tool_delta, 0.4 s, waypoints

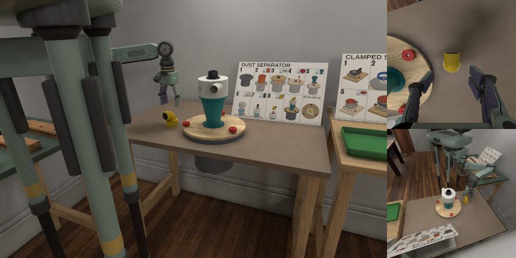R -126 319 1076, 0 100 0, -78 0 62, 76. Base. Camera 437, -2 40 92, 100 5 0

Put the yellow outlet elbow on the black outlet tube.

R502500595500499502500 B500500500
